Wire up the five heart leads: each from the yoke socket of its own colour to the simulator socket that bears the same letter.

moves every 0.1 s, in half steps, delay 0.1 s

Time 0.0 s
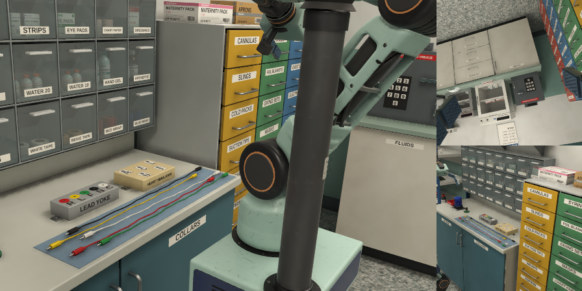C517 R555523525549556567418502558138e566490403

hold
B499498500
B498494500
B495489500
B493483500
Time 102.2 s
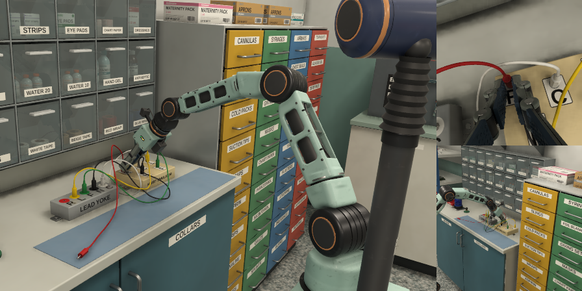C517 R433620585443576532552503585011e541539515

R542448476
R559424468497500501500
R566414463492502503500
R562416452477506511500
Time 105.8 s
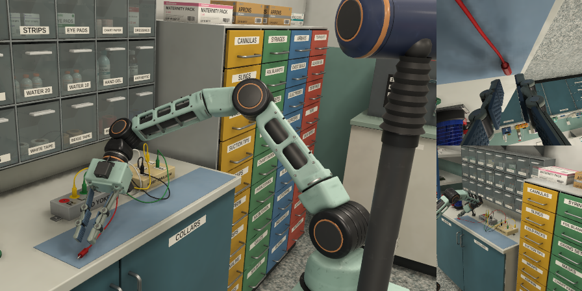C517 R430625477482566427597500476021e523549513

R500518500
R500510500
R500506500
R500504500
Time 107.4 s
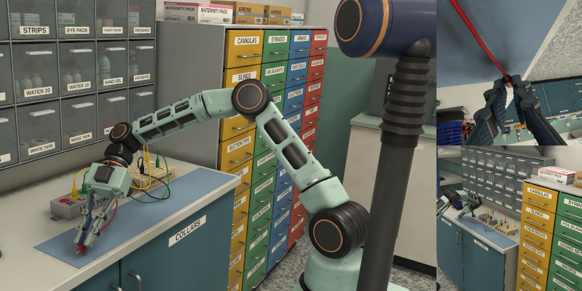C517 R429625477480566427597504477012e523549513

R496426518525494551500e573440481
R493432525532494555500e577442477
R489440532538494551500
R483448536544492547500
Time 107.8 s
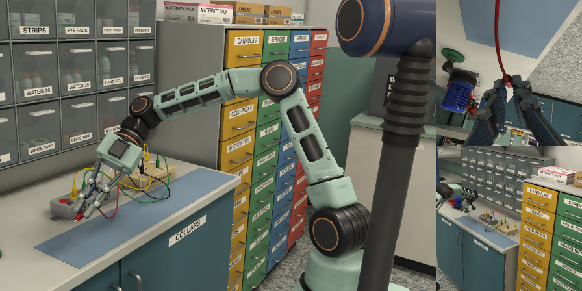C517 R428609482458568440589543486012e538536508

R481452540548490543500
R479456545554490536500
R476460546556492531500
R474464552561490526500
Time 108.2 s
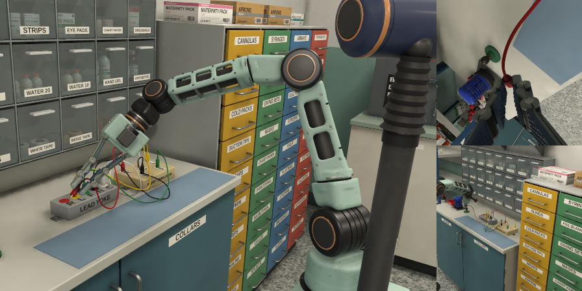C517 R424598491440571463571568514012e548528499

R473468553561490520500
R470474554563490512500
R467478557565488506500
R463482560565488497500
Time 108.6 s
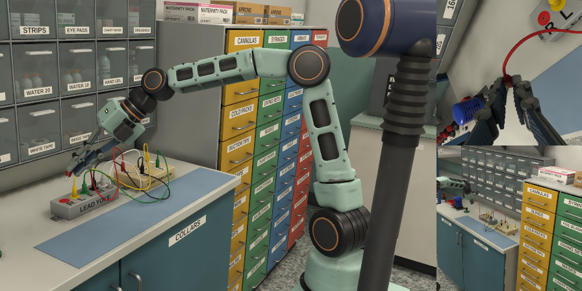C517 R418592503432573492559561552012e550525491

R464490563564488490500
R464504563563486483500
R465522561560486480500
R470554550550490479500
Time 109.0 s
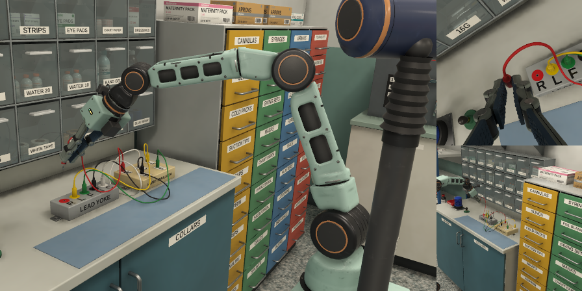C517 R411590515436575517556530578012e541527487

R479580535535492481500
R492584518519496489500
R499574506e480514506
R502552501
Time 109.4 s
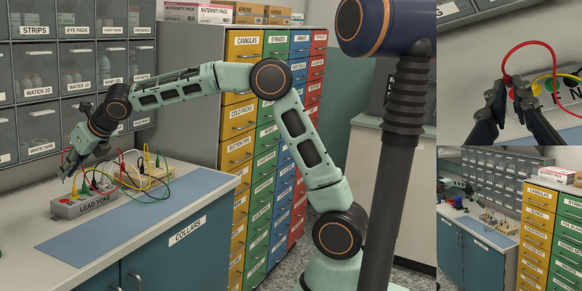C517 R406606523444576534552500585012e529532487

R502534501
R501518498
R500506500
hold
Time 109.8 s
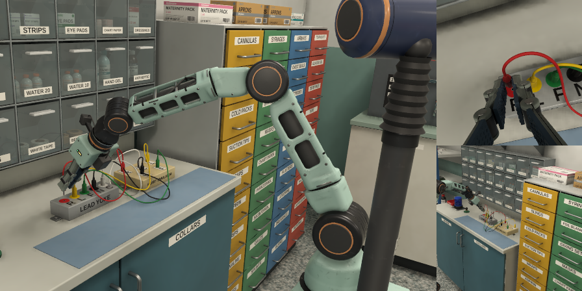C517 R406612523444576534552500585012e528533487

hold
R501510498502500501500
R501520498
R501522498503500499500
R499516502
